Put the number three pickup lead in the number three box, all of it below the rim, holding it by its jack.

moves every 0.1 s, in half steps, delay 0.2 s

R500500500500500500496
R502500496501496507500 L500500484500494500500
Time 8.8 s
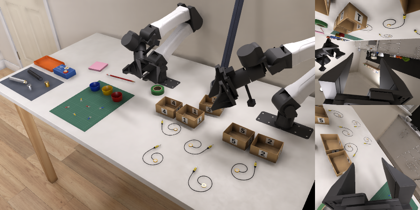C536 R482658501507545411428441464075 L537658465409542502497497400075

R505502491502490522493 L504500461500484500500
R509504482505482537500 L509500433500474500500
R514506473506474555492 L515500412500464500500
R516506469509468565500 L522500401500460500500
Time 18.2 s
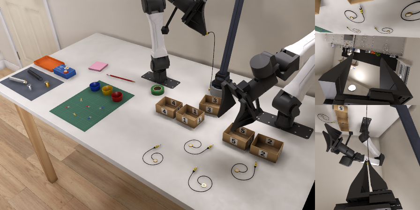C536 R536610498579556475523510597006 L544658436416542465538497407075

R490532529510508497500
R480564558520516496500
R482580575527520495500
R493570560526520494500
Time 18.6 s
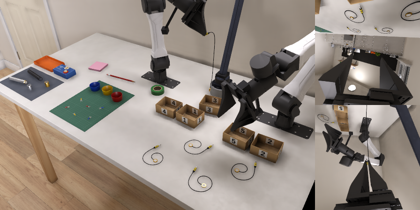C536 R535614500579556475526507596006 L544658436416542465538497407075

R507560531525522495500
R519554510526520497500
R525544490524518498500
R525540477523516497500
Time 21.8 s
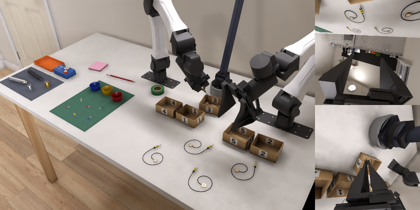C536 R538677510551586504582450526006 L544658436417542465538497407075

R546540446485458513500
R537544454482450512500
R524542467479446512500
R515542480480446511500
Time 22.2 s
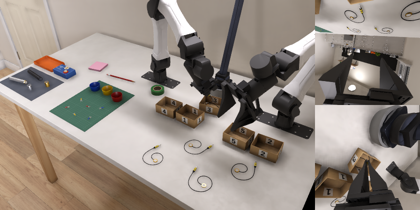C536 R544682503545589507578457544006 L544658436416542465538497407075

R508540488483450511500
R505536491486454509500
R502524493491470505500
hold
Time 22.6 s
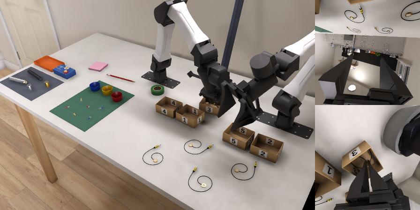C536 R547689500536593510561469573006 L544658436416542465538497407075

R502506499498496501500
hold
hold
R500506503
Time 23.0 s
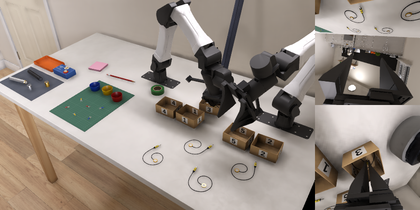C536 R547691499534593510554471579006 L544658436417542465538497407075

R499508508
R499512514
R497510515
hold
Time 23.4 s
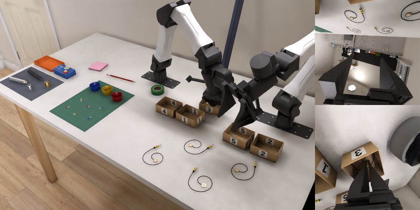C536 R547692500534593510554472579006 L544658436417542465538497407075

hold
R496510514
hold
R496510514505500503510
R495506512
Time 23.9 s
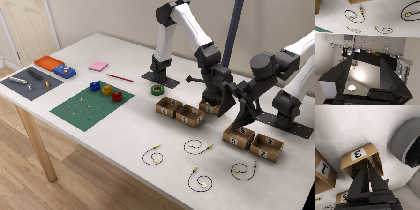C536 R547692500535593509554472580006 L544658436416542465538497407075

R495502512
R496500511
R498498507
R501488504
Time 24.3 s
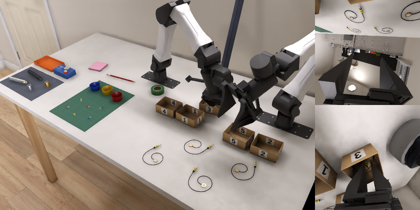C536 R546692501534593510554472579016 L544658436417542465538497407075

R503474503500500497503
R502450499500502490500
R503426500498504481520
R502406499494506471500
